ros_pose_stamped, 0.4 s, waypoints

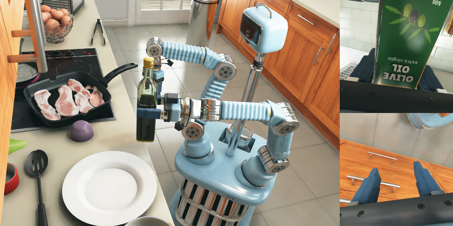R 140 -407 846, 1 3 -100, 31 95 3, 62. L 516 -248 1069, 47 -88 -2, 88 47 7, 66. Camera 1199 140 1670, -72 -30 -62, -45 89 10
right_pose: {position: {x: 0.1399, y: -0.4069, z: 0.8456}, orientation: {x: 0.159, y: 0.987, z: 0.016, w: 0.005}}
right_gripper: {position: 0.0620}
left_pose: {position: {x: 0.5162, y: -0.2484, z: 1.0687}, orientation: {x: 0.389, y: 0.598, z: -0.340, w: 0.613}}
left_gripper: {position: 0.0661}

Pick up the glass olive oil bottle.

right_pose: {position: {x: 0.1841, y: -0.3434, z: 0.8992}, orientation: {x: 0.360, y: 0.920, z: 0.153, w: 0.022}}
left_pose: {position: {x: 0.4644, y: -0.1543, z: 1.0698}, orientation: {x: 0.399, y: 0.602, z: -0.274, w: 0.635}}
left_gripper: {position: 0.0561}
